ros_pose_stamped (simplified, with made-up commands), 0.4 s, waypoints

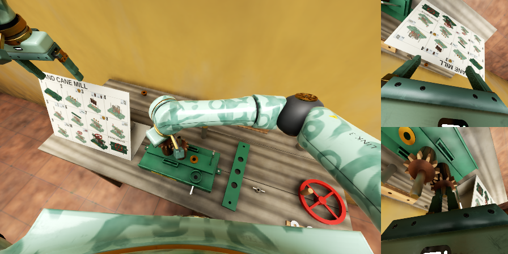R 392 117 153, 24 23 -94, -70 71 -1, 13. L 484 426 340, 15 1 -99, -1 100 1, 110. Base. Camera 125 5 621, 57 4 -82, 6 -100 0
right_pose: {position: {x: 0.3919, y: 0.1168, z: 0.1533}, orientation: {x: -0.375, y: 0.912, z: 0.061, w: 0.156}}
right_gripper: {position: 0.0132}
left_pose: {position: {x: 0.4835, y: 0.4255, z: 0.3397}, orientation: {x: -0.003, y: 0.997, z: 0.004, w: 0.074}}
left_gripper: {position: 0.1100}
base: {forward: 0.0000, left: 0.0000, turn_left: 0.000}

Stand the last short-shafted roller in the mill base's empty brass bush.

right_pose: {position: {x: 0.3914, y: 0.1172, z: 0.1553}, orientation: {x: -0.375, y: 0.912, z: 0.059, w: 0.155}}
right_gripper: {position: 0.0252}
left_pose: {position: {x: 0.4835, y: 0.4258, z: 0.3399}, orientation: {x: -0.003, y: 0.997, z: 0.004, w: 0.074}}
base: {forward: -0.0002, left: 0.0000, turn_left: 0.000}
